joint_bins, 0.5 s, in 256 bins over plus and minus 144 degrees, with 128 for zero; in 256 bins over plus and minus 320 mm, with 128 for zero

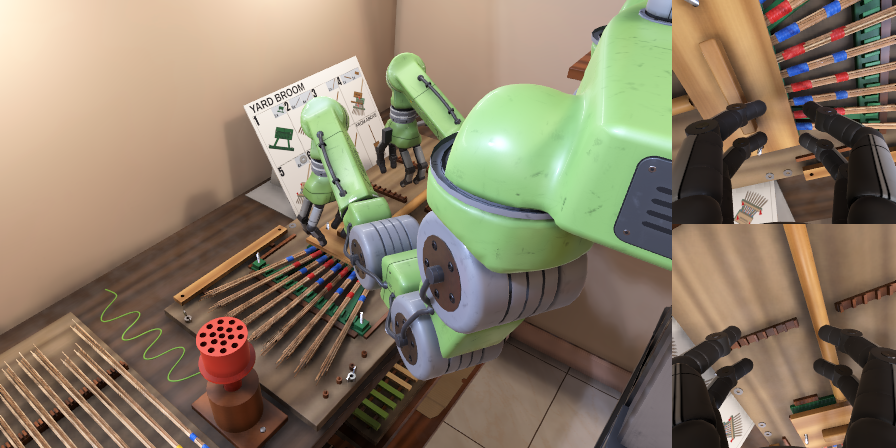R joints 19 5 68 39 59 -147 -121, 538 -360 93, 0 -1 -100, -94 33 0, 75, tips 18 -50 147, 18 41 143, -18 38 140, -18 -42 144. L joints -32 22 50 39 121 146 46, 529 -82 90, -1 1 -100, 30 95 1, 35, tips 19 25 147, 18 -25 147, -18 -26 147, -18 24 146. Torso joints 656. Base. Camera -34 554 748, 52 -61 -60, -77 -64 -2

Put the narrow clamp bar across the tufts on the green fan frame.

125 133 125 124 125 133 138 75 128 135 121 128 121 125 128 124 127 128 135 124 139 136 126 117 136 117 87 73 128 128 128 128 128 128 128 128 128 128 128 128 128 128 128 128
